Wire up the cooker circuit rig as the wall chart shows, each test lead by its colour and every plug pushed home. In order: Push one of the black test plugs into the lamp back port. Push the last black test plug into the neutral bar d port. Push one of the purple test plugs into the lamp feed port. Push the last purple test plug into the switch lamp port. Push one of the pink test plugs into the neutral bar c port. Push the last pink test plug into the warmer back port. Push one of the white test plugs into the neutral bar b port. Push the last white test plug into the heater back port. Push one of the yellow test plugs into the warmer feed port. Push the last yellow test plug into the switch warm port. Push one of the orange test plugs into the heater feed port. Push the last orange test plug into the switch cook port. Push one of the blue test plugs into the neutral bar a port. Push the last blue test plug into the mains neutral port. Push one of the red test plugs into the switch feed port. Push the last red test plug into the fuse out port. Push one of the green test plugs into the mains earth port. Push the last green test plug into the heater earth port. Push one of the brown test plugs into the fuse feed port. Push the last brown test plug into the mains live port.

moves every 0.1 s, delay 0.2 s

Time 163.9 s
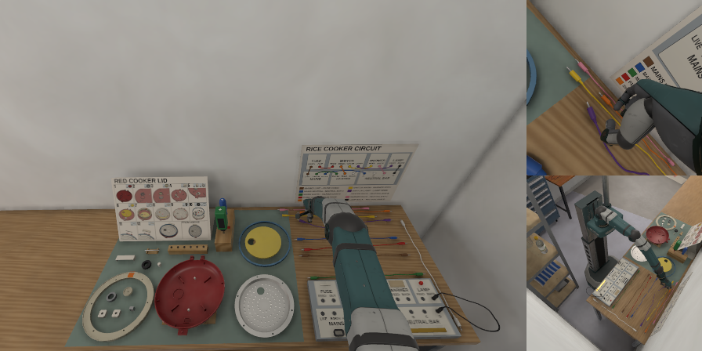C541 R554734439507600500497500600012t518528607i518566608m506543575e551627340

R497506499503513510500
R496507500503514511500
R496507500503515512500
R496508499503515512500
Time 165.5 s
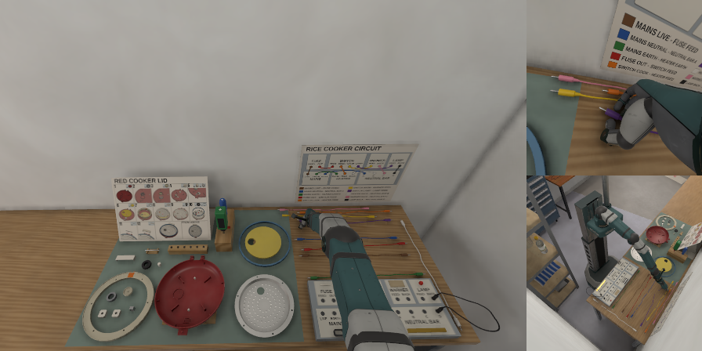C541 R549746439470594516547500589011t518529606i518565608m506543575e550638338

Ri501495500
Ri501495500
Rt500501500i501495500
Rt499503500i500495500
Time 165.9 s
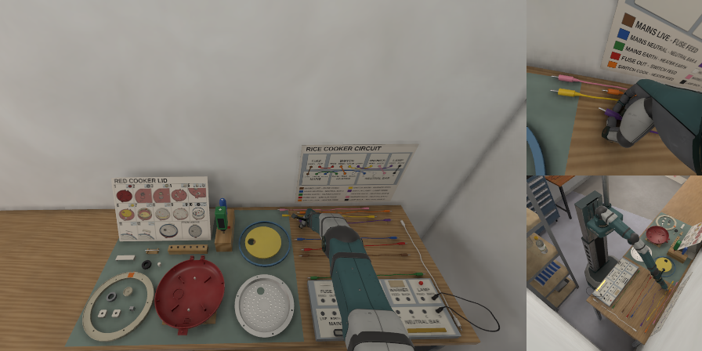C541 R549746439470594516546500589003t518533606i519559608m506543574e550638338

Rt500499500i500499500
R500500500500500500500t500501499i500499499m500500498
Rm500500497
Rt500503499i500497499m500500497
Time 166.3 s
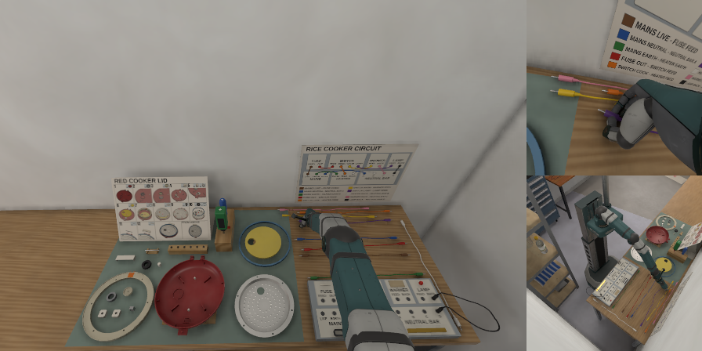C541 R549746439470594516546500589002t518533606i519557608m506543574e550638338

Rm500500497
Rm500500497
R499499499500498499500
R497498498499496497500m500500498
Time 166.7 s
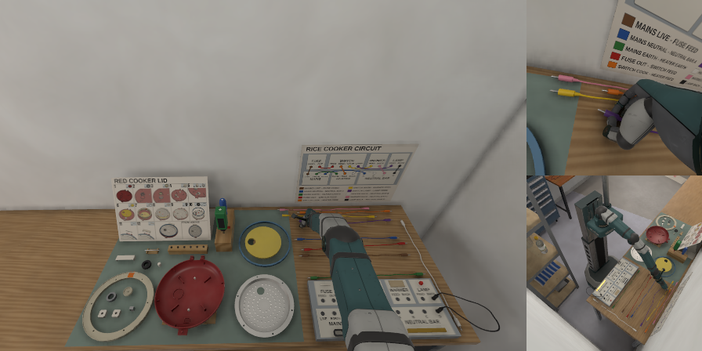C541 R549746439470594516546500589001t518534606i519556608m506543570e550638338

R496498497498494496500
R496499497497493495500
R496500497498493495500
R497501498499495497500t500501499i500498499
